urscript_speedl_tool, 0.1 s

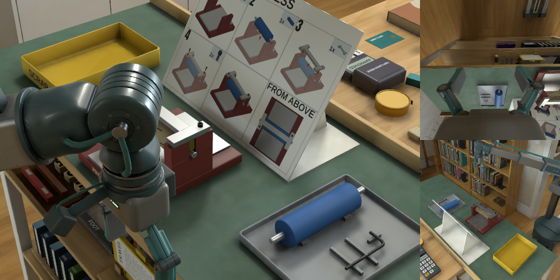R -82 625 583, 0 100 0, -63 0 78, 96. Base. Camera 832, 0 60 80, 100 0 0

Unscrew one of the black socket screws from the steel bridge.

speedl(in_tool([0.000, 0.000, 0.000, 0.00, 0.00, 0.00]), a=5)
rq_move(0)
set_base([0.162, -0.001, 0.00])
